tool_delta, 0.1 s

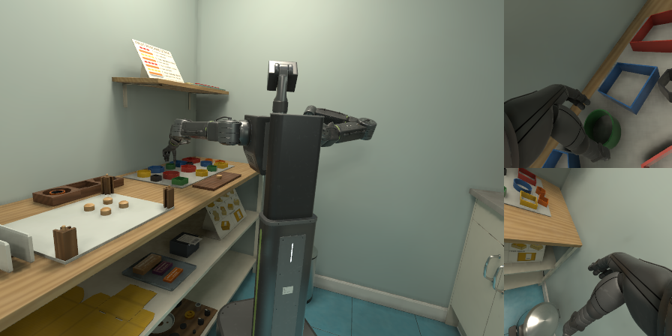R 277 180 1582, 0 100 0, -32 0 95, 81, tips 13 -10 103, 18 89 104, 3 90 105, -11 90 102, -24 88 86. L -489 350 1646, -1 100 1, 76 1 -65, 71, tips 13 3 104, 20 -81 105, 5 -81 105, -8 -34 55, -18 -33 49. Base. Camera 406, 1 22 98, 100 -6 0

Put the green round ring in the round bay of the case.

R500500500 L501500515500500500501t500500500i500500500m500500500r500500499l500500499 B500500500
